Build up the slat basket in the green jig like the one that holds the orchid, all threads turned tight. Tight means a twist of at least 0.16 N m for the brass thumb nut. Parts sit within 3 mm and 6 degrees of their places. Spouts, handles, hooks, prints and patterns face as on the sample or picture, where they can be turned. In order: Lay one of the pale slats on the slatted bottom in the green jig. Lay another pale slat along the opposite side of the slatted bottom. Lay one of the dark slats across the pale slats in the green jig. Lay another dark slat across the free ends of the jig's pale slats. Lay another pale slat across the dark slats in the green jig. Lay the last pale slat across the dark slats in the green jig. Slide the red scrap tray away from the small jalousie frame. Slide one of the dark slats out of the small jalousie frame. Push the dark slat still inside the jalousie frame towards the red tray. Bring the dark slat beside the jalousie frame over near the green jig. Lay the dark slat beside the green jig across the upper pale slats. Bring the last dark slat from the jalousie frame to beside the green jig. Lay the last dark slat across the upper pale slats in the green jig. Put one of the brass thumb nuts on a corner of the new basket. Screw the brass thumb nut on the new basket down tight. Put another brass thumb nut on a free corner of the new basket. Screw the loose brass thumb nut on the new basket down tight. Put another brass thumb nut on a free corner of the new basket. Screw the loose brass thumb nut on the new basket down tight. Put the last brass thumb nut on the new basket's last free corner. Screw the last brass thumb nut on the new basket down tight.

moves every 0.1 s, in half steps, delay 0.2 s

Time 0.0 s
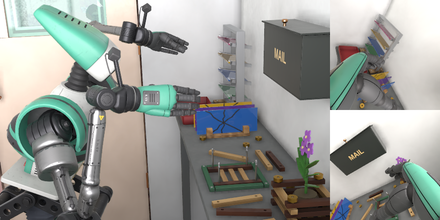C516 R505566524534533588594493466096t515488623i521606624m504606625r487607622l472604602e445635478 L515555652589543488487500401096t515512623i521394624m504394625r487393622l472396602e411542693

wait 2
Li501500500r500511501l500502501
Li502500500m501500500r500542494l502524507
Lm502500500r502564467l506554496
Lr503553448l507562468
Li501500500r502525453l504540454
hold
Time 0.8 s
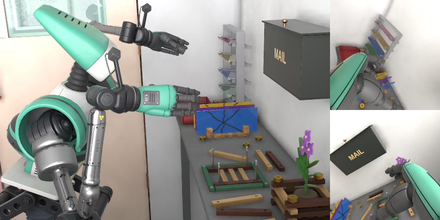C516 R505566524534533588594493466096t515488623i521606624m504606625r487607622l472604602e445635478 L515555652589543488487500401096t515512623i523395624m505394625r488448605l476435606e411542693

Lr500500492l500500483
hold
Lr500500498
Ri501500500r500489501l500498501 Ll501500498
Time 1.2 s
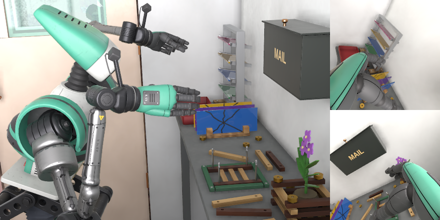C516 R505566524534533588594493466096t515488623i521606624m504606625r487607622l472604602e445635478 L515555652589543488487500401096t515512623i524395624m506394625r490460567l478461562e411542693

Ri502500500m501500500r500458494l502476507
Rm502500500r502436467l506446496
Rm502500500r503447447l507438468
Ri501500500r502475452l504460454
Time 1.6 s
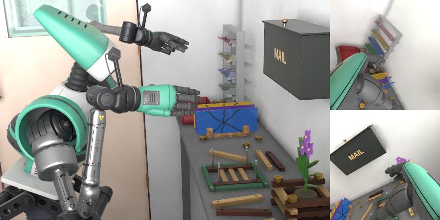C516 R505566524534533588594493466096t515488623i523605624m505606625r488565615l474579609e445635478 L515555652589543488487500401096t515512623i524395624m506394625r490460566l479461560e411542693

hold
Rl501500485
Rr500500498l501500497
Rl501500498
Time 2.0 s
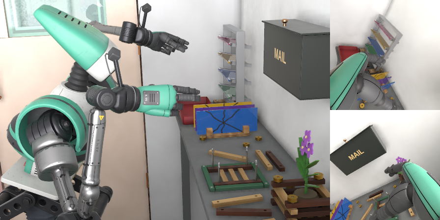C516 R505566524534533588594493466096t515488623i524605624m506606625r490540568l478539564e445635478 L515555652589543488487500401096t515512623i524395624m506394625r490460566l479461560e411542693

L500504496496502502500
Rl500500498 L503512490491506505500
Rl500500498 L508520483485508509500e508502505
L508526475479512512500e510500503
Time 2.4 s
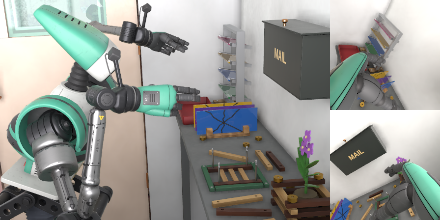C516 R505566524534533588594493466096t515488623i524605624m506606625r490540567l479539561e445635478 L516556650588545484485495401096t515512623i524395624m506394625r490460566l479461560e412543693

L509530465475514514500e513504507
L508534457468518517500e519508512
L507536446460520518500e521512514
L504532438452522519500e523514516
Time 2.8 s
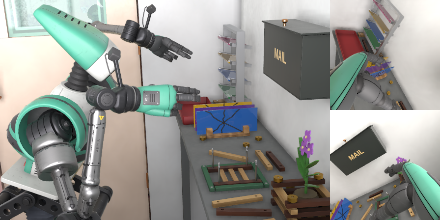C516 R505567524534533588594493466096t515488623i524605624m506606625r490540567l478539560e445635478 L517562643581549468477477406096t515512623i524395624m506394625r490460566l479461560e415543695

L501528430446524523500e526516519
L497520421439524524500e528518521
L494508417431524524500e530522521
L494490415423522525500e532526523
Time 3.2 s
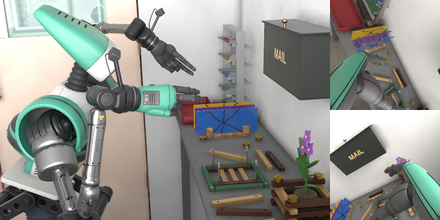C516 R505566524534533588594493466096t515488623i524605624m506606625r490540567l478539560e445635478 L517568625564539434470434431096t515512623i524395624m506394625r490460566l479461560e420546698

L494470419417520526500e534528523
L497450427411516528500e536532524
L506430442405510527500e536536524
L518414462401504529500e536540524
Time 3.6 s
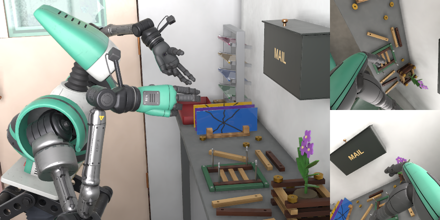C516 R505566524534533588594493466096t515488623i524605624m506606625r490540567l478539560e445635478 L515561609551507414478405478096t515512623i524395624m506394625r490460566l479461560e427551702

L528404485396500532500e536546524
L531400507394496534500e534552525
L539404532394492538500e532558525
L551416557395486542500e532564523
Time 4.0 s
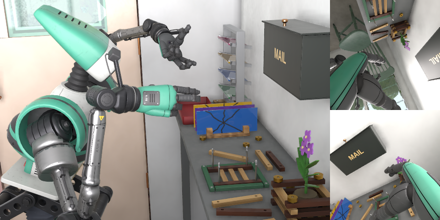C516 R505567524534533588594493466096t515488623i524605624m506606625r490540567l478539560e445635478 L521540605556459428499413550096t515512623i524395624m506394625r490460566l479461560e434559707

L569440581397482548500e530568521
L581468602400478555500e525566516
L587502617404476561500
L587540621409474568500e519574512
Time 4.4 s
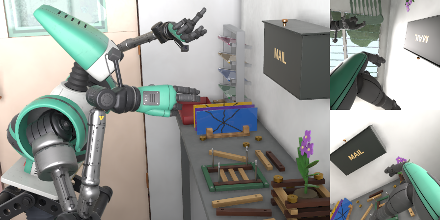C516 R505567524534533588594493466096t515488623i524605624m506606625r490540567l478539560e445635478 L538527626584448482510482598096t515512623i524395624m506394625r490460566l479461560e439571711

L583578616417476574500e513570509
L570610603422478581500
L554634588428482583500
L532652565433486586500
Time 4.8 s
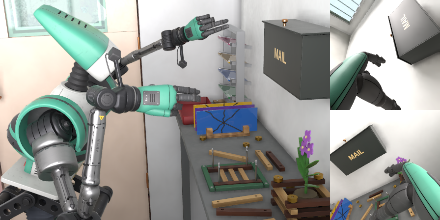C516 R505566524534533588594493466096t515488623i524605624m506606625r490540567l478539560e444635478 L554543648599493513490535593096t515512623i524395624m506394625r490460566l479461560e442586713

L510662543439492587500e494562499
L490656523444500583500e490552497
R498498500 L481630512447504575500e490542497
L477600508450506565500e494530495
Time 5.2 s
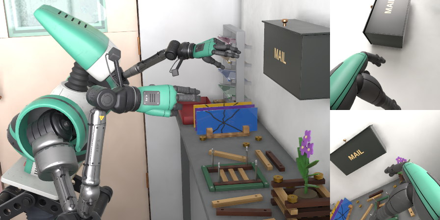C516 R505567524534533588594493466096t515488623i524605624m506606625r490540567l478539560e445635478 L556579658582557507455556570096t515512623i524395624m506394625r490460566l479461560e442600712

L476580504452508558500e492522497
L470566499455508554500e492518497
L468554497455508548500e492518497
L466540497458510542500e492516497
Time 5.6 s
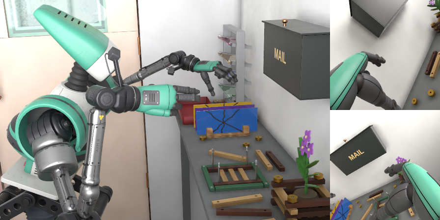C516 R505566524534533588594493466096t515488623i524605624m506606625r490540567l478539560e445635478 L550599658549584477434553553096t515512623i524395624m506394625r490460566l479461560e440606711

L466530497462510537500e492516497
L468518495465510533500e492512497
L472514497467510529500e490510499
L476508498472508523500e492508499
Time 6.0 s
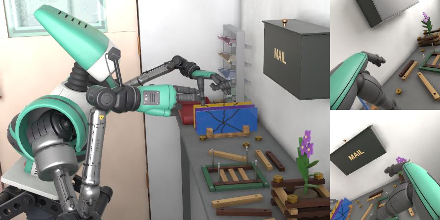C516 R505566524534533588594493466096t515488623i524605624m506606625r490540567l478539560e445635478 L542606656523583449423547543096t515512623i524395624m506394625r490460566l479461560e438610711

L478506500476508518500e490510499
L482500500479506514500e494508497
L486500501483504510500e494502499
L490498501489504507500e498502500
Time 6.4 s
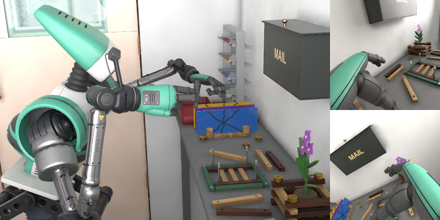C516 R505566524534533588594493466096t515488623i524605624m506606625r490540567l478539560e445635478 L536606655508574433419544539096t515512623i524395624m506394625r490460566l479461560e436612710

L494500501495502506500
hold
hold
hold
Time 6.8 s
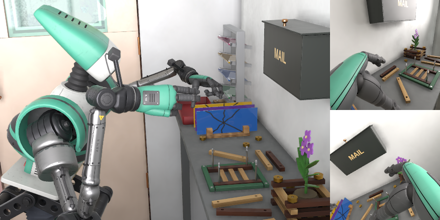C516 R505566524534533588594493466096t515488623i524605624m506606625r490540567l478539560e445635478 L535606655504571430418542538096t515512623i524395624m506394625r490460566l479461560e436612710

R500500500
R502506500496498500500
R506516499492492499500e483500492
R508528497486486499500e467500487
R513540493480482496500e458498482
R515550491476478494500e450496479
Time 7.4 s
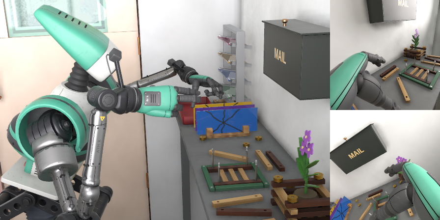C516 R506569524531537588595491470096t515488623i524605624m506606625r490540567l478539560e441635476 L535606655504571430418542538096t515512623i524395624m506394625r490460566l479461560e436612710

R517560488476476494500e444492477
R518564484477474490500e438484474
R518568480477472488500e436476472
R520570476477474484500e438468472
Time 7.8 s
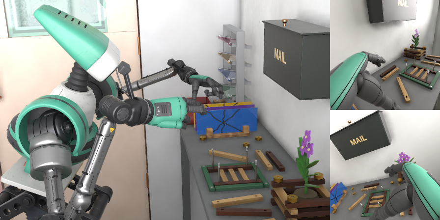C516 R509583521517552584598482492096t515488623i524605624m506606625r490540567l478539560e430633471 L535606655504571430418542538096t515512623i524395624m506394625r490460566l479461560e436612710

R523570472480478482500e442464474
R523570468484482482500e450460477
R524568464484486482500e456458478
R524566464484490480500e466458481
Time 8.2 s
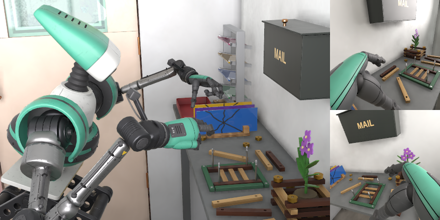C516 R513598515509562578595471512096t515488623i524605624m506606625r490540567l478539560e418625466 L535606655504571430418542538096t515512623i524395624m506394625r490460566l479461560e436612710

R521560466486494483500e473458483
R519552470487496485500e481464488
R517542473489498489500e489470491
R512532479491500491500e493478493
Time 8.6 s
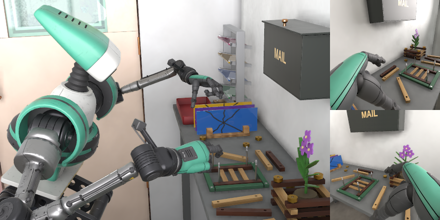C516 R518610508512567573590462520096t515488623i524605624m506606625r490540567l478539560e412617462 L535606655504571430418542538096t515512623i524395624m506394625r490460566l479461560e436612710

R507520489e494488495
R502508496496502498500
hold
hold
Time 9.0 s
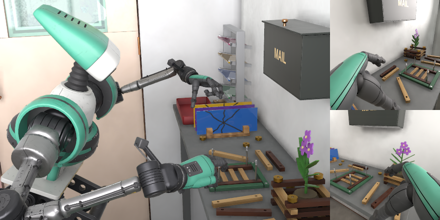C516 R520617504516571569588458522096t515488623i524605624m506606625r490540567l478539560e411614461 L535606655504571430418542538096t515512623i524395624m506394625r490460566l479461560e436612710

R500498500
R500500500500498500500t500502500i500496501m500498500
R506502501496490502500t500507501i500490501m500493500
R514508501492482503500t500511501i500486501m500488500
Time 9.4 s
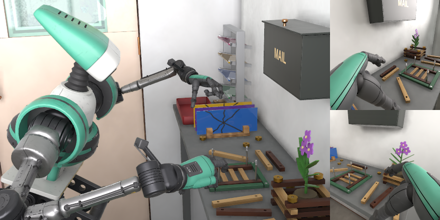C516 R520616504516571569588458523096t515488623i524605625m506606625r490540567l478539560e411614461 L535606655504571430418542538096t515512623i524395624m506394625r490460566l479461560e436612710

R518508504490480503500t500515501i500488500m500488500e538432482
R516508502490482501500t500512500i500489500m500488500e530426485
R509504491492488499500t500511500i500489500m500488500e523468494
R509506489494488501500t500512500i500488500m500488500e530530505
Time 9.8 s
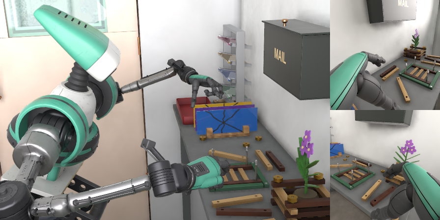C516 R522618505506575566585462536075t515501625i524590626m506594625r490540567l478539560e418601458 L535606655504571430418542538096t515512623i524395624m506394625r490460566l479461560e436612710

R512508499492486501500t500513500i500489500m500488500e543558512
R516506506492484501500t500512500i500488500m500488500
R518508504488480501500t500510500i500495500m500489500
R528516503480466498500t500502500i500495500m500495500e592544529
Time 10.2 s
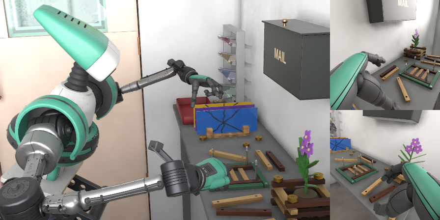C516 R524620503500579562581464546047t515515624i524576626m506579625r490540567l478539560e426609460 L535606655504571430418542538096t515512623i524395624m506394625r490460566l479461560e436612710

R536520503474456496500t500502500m500496500
R542522504472452495500m500499500
R538518504473450491500t500505499i500497499m500497499r500501498l501500498e606488544 L500498500498502500500
R536518503473448489500t500503500i500500499m500499500r500500499l501500499e596476547
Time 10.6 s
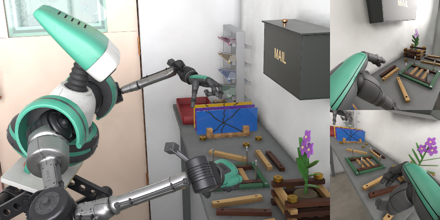C516 R531625503484588545562473574034t515521624i524570626m506571625r490540567l478539560e447615467 L535606655504571430418542538096t515512623i524395624m506394625r490460566l479461560e436612710

R534520501475450486500t500504499i500498499m500498499e586472548
R536524501477450484500t500500501i500502500m500501500r500500501e574472549
R534524501478450482500t500499500
R534524501480450478500
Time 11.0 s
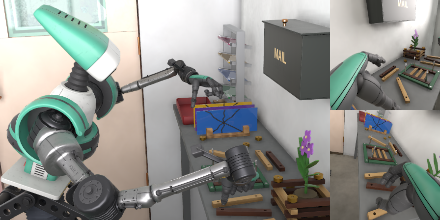C516 R538629503480595525532483593028t515525624i524568625m506569625r490540566l479539559e466610478 L535606655504571429418543538096t515512623i524395624m506394625r490460566l479461560e436612710

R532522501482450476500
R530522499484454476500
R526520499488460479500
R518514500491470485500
